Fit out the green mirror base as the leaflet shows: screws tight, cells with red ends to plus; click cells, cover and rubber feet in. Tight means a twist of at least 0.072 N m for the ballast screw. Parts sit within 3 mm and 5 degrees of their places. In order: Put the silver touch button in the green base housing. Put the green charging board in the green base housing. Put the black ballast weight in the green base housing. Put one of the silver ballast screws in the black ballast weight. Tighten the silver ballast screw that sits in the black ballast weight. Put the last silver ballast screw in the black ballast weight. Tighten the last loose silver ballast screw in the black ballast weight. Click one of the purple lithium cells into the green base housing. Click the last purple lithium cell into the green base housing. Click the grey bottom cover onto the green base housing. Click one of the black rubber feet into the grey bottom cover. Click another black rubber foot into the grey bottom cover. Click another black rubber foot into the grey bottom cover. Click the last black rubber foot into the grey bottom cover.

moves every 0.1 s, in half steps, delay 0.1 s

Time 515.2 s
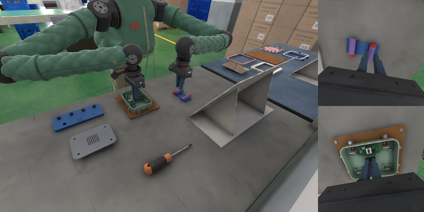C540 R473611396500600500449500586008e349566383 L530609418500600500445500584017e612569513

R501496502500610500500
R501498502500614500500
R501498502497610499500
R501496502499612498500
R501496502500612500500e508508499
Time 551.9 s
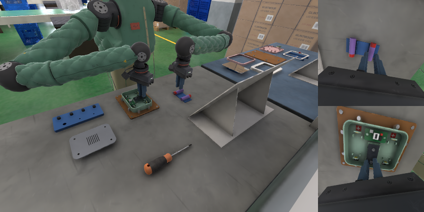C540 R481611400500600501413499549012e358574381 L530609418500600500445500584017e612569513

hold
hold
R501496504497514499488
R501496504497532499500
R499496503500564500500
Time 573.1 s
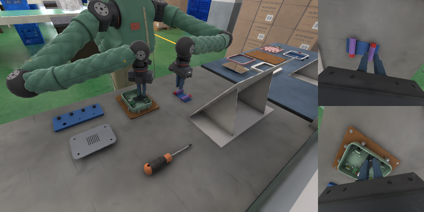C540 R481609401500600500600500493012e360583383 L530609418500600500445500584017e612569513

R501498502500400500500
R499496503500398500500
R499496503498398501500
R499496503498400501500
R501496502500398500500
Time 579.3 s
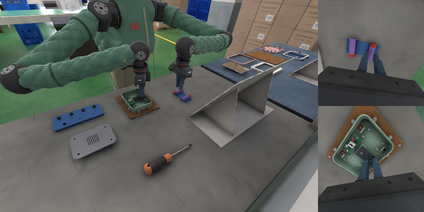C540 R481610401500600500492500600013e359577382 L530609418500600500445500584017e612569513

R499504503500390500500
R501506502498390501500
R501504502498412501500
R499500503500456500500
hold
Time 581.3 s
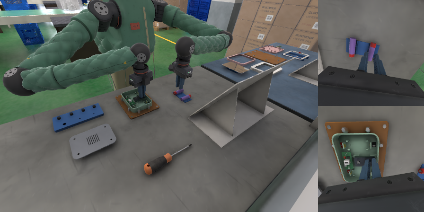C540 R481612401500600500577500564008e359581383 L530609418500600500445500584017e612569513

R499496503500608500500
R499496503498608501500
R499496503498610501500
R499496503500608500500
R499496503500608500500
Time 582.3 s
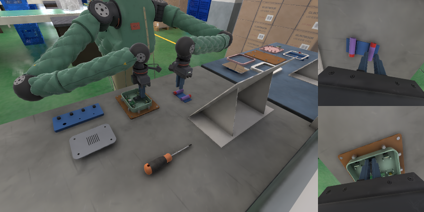C540 R481612401500600500545500410008e360590386 L530609418500600500445500584017e612569513

hold
R499498503498500501514
R499498503498500501505
hold
hold
R501496502
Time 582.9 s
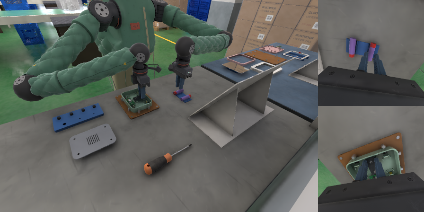C540 R481612401500600499544499410013e360590386 L530609418500600500445500584017e612569513

hold
R501494502500480500500
R499490503500446500500
R499486503500422500500
R501486504500416500500
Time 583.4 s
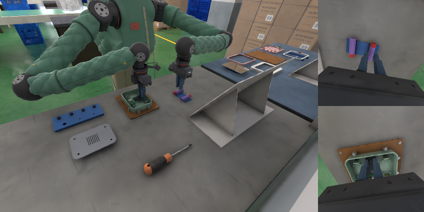C540 R480611401500600500566500425013e360589385 L530609418500600500445500584017e612569513

R501490504500408500500
R501494502500398500500
R499496503500392500500
R499496503500388500500
R499496503500388500500
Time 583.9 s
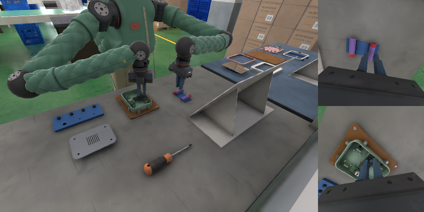C540 R481610401500600500600500508013e360584384 L530609418500600500445500584017e612569513

R501498502500390500500
R501498502498388501500
R501496502498388501500
R499496503500390500500
R499498503500388500500
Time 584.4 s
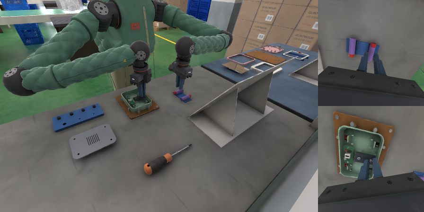C540 R481610401500600500543500590013e359580383 L530609418500600500445500584017e612569513

R501500502500390500500
R501508504500392500500
R500510504500416500500e501492497
R499504503500460500500
hold
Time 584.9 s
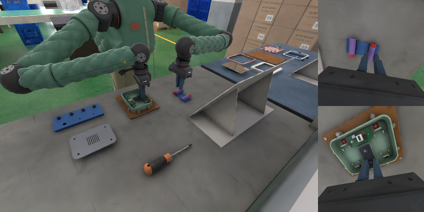C540 R481612401500600500457500590013e358577382 L530609418500600500445500584017e612569513

hold
R501496502498514501487
R501494502498532501500
R501494502500564500500
R499496503500594500500
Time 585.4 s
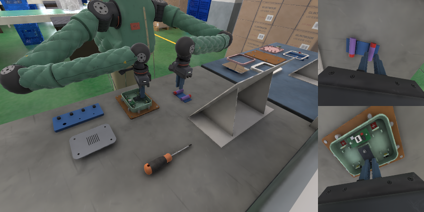C540 R481612401500600500472500596008e358577382 L530609418500600500445500584017e612569513

R499496503500608500500
R500496504500608500500
R501496502500608500500
R501496502498610501500
R501496502498608501500
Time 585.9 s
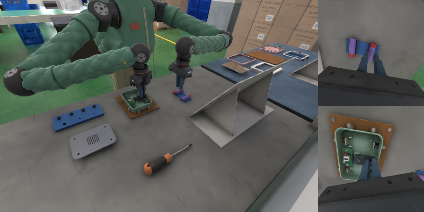C540 R481612401500600501565500576008e359581383 L530609418500600500445500584017e612569513

R499496503500610500500
R499496503499610498500
R499496503498610501500
R499496503498608501500
R499496503500610500500e506516504
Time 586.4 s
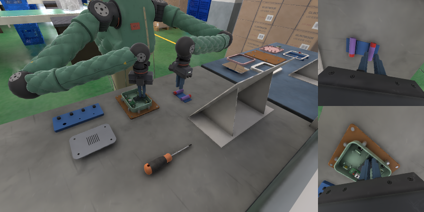C540 R481612401500600500599500485008e360586384 L530609418500600500445500584017e612569513

R499496503500614500500
R499496503500612500500
R499496503500592500500
R501496502500550500500
hold
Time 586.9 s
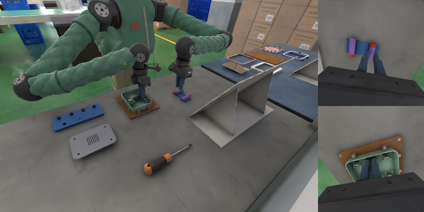C540 R481612401500600500547500412008e360590386 L530609418500600500445500584017e612569513

R500496504500502500500
hold
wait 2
R499496503500500500514
R501496502498500501505
hold
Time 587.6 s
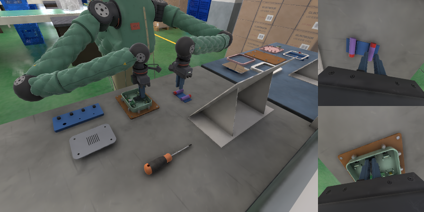C540 R481612401500600500545500411009e360590386 L530609418500600500445500584017e612569513

hold
R499496503
hold
hold
hold
R501488502e504492494 L499498503500502500512
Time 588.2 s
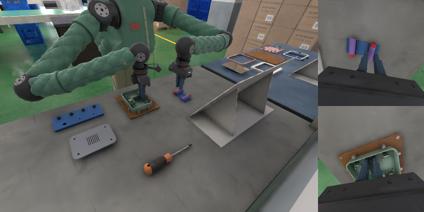C540 R481611401500600499545499411013e361590386 L530609418500600500445500584017e612569513

R501478502e506478489
R498460501500498500500e504462483 L501496504
R493450494500490500500e496442480 L501496504
R478460472500466500500e470430489
R463476450502440499500e448438504
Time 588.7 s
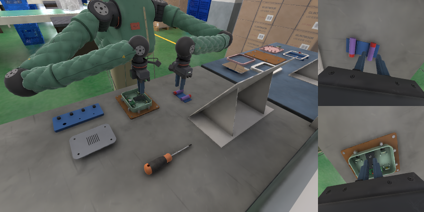C540 R480605400500600499548500412013e360581383 L530609418500600500446500584029e612569514

R451488438502424499500
R448496435500420500500
R449496432498418501500
R451496431498418501500
R449496432500418500500
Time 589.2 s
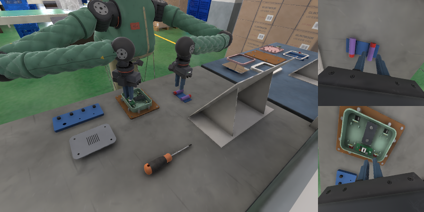C540 R466602381500600500595500468013e343565386 L530609418500600500446500584029e612569514

R449496432500418500500
R450496434500416500500
R450496434498416501500
R450496434498418501500
R449496432500418500500
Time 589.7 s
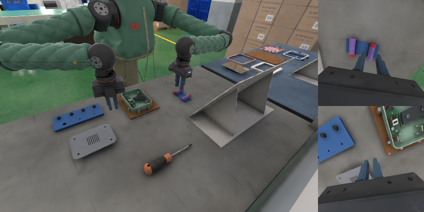C540 R452602362500600500590500544013e331553392 L530609418500600500446500584029e612569514

R450496434500418500500
R449496432498416501500
R449496432498416501500
R450496434500418500500
R447496433498418501500
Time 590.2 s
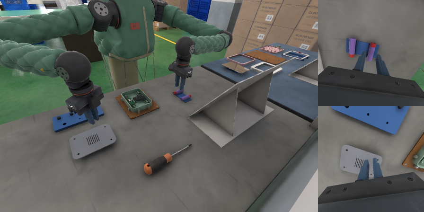C540 R439602343500600501533500594013e324546397 L530609418500600500446500584029e612569514

R450496434498418501500
R450496434498418501500
R450498436500420500500
R459508446500432500500
R469518461497448499500
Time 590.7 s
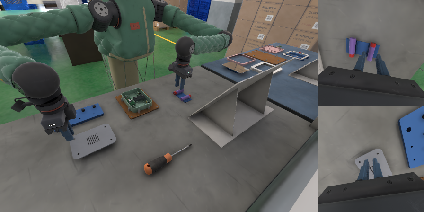C540 R425602325500600501461499592013e322542398 L530609418500600500446500584029e612569514

R484522481497472499500
R493518494
R501510502
hold
hold
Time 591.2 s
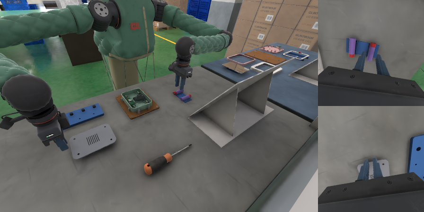C540 R422608321500600500445500584013e322543399 L530609418500600500446500584029e612569514

hold
L499508503
L499518503500498500500
L499524503
L499522503
L500520504
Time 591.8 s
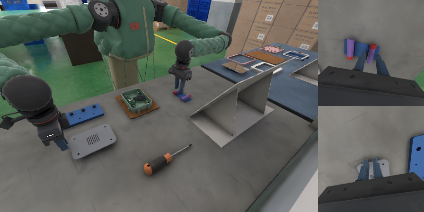C540 R422608321500600500445500584013e322543399 L530613418500600500445500584029e612571514

L500516504
L499508503
hold
hold
L501496502500500500471
hold
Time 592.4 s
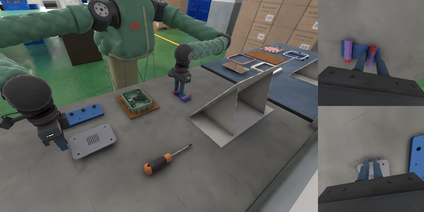C540 R422608321500600500445500584013e322542399 L530616418500600500445500584029e611573515

hold
hold
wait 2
L499488503
L499478503
L499466503
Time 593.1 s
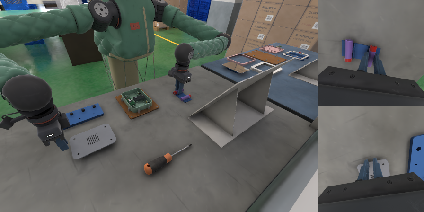C540 R422608321500600500445500584013e322543399 L530615418500600500445500584017e611573515

L499454503
L492438501e495468478
L478432498e489464468
L444450490
L413474483
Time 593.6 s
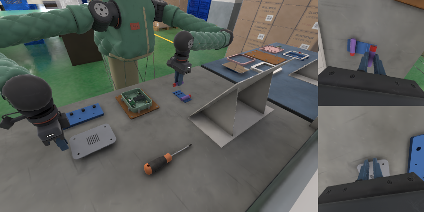C540 R422608321500600500445500584013e322543399 L526601418500600500445500584017e611566511

L397492481
L393496481e438496421
L394496482e443462424
L394496482e440460425
L391494481
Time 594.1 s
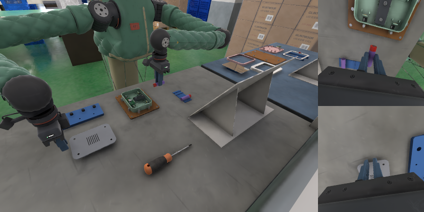C540 R422608321500600500445500584013e322543399 L499600412500600500445500584017e598561493

L393498481
L397498479
L402504481
L424520488
L453536495
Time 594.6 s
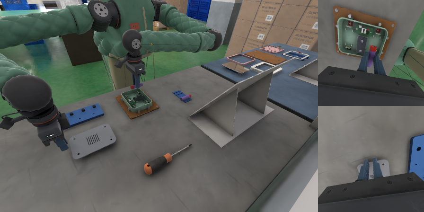C540 R422608321500600500445500584013e322543399 L471601406500600500445500584017e578560475

L480534499
L494524502
hold
L501500502
hold
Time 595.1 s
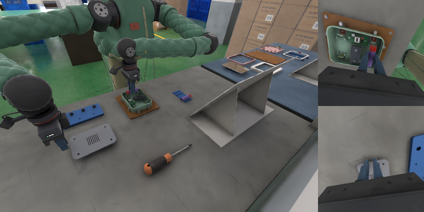C540 R422608321500600500445500584013e322543399 L467608406500600500445500584017e574564473

L499498503
hold
hold
L501502504
L503508503
L501510502
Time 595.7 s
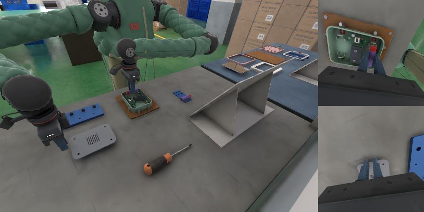C540 R422608321500600500445500584013e322543399 L467609406500600500445500584017e574564473

L501510502
L499510503
L499510503
L499510503
L501512504
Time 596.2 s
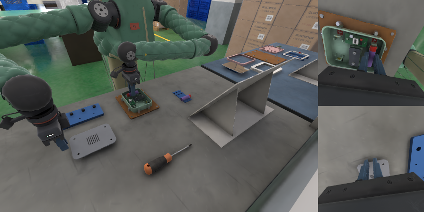C540 R422608321500600500445500584013e322543399 L467612405500600500445500584017e574566473

L501516504
L501514504
hold
hold
L501500504
L501492504
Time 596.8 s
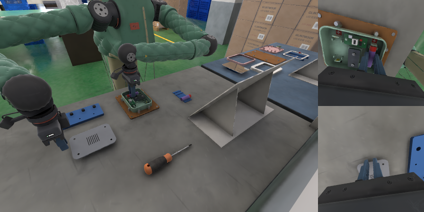C540 R422608321500600500445500584013e322543398 L467614405500600500445500584017e574567473

hold
hold
L500492504
hold
hold
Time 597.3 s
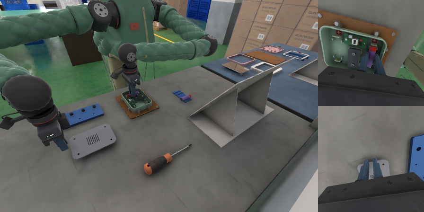C540 R422608321500600500445500584013e322543399 L467613405500600500445500584017e574567473

hold
L501494504
hold
L501492504
hold
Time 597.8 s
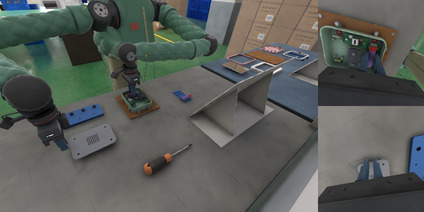C540 R422608321500600500445500584013e322543399 L467613406500600500445500584017e574567473

hold
hold
L501500504499498498515
L501504504499498498509
hold
hold
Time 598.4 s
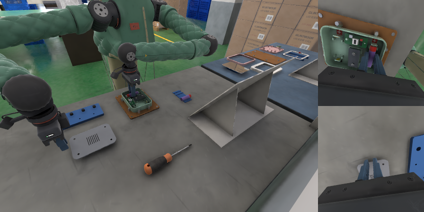C540 R422608321500600500445500584013e322543399 L467614406500600499445501583025e574567473

L499498503
hold
hold
hold
L501488502
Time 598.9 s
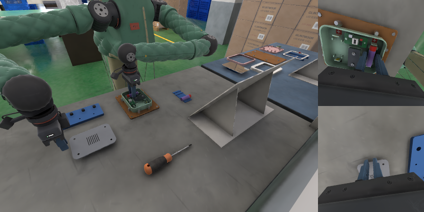C540 R422608321500600500445500584013e322543399 L467614406500600500445501583026e574567473

L501474502e495486493
L501454504e497478493
L506442504500492500500e500474494
L529450501500464500500
L553468502500436500500
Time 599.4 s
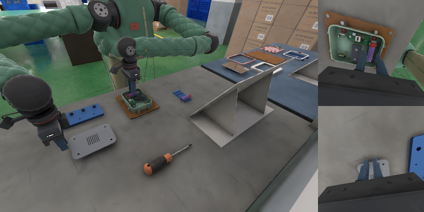C540 R422608321500600500445500584013e322543399 L468606406500600499443501582026e574562473

L566484504501420502500
L570494502501414502500
L570498502500412500500
L568498503499412498500e532516530
L568496503500412500500e536498531
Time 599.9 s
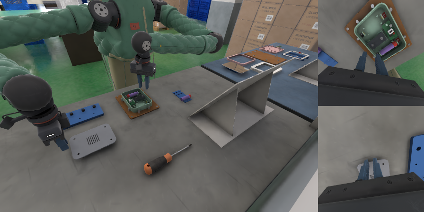C540 R422608321500600500445500584013e322543399 L485602406500600500403500524026e584565481

L570496502500412500500e539468527
L570496502500412500500e538476530
L570496502500412500500e529502529
L570498502500412500500e525518531
L570498502500412500500e523518530
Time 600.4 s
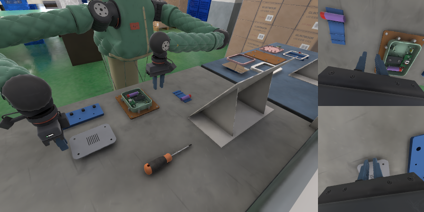C540 R422608321500600500445500584013e322543399 L503602406500600500416500445026e596562490

L570496502500412500500
L570498502500414500500
L568498503499414498500
L569496505499412498500e518516527
L568496503498412501500e518512527
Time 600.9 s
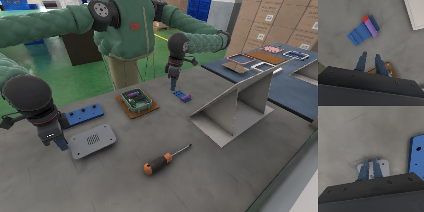C540 R422608321500600500445500584013e322543399 L522602405500600500483500401026e603567500

L567500501498416501500
L555514504500430500500
L542526502500446500500
L524528501499470498500
L508524503499490498500
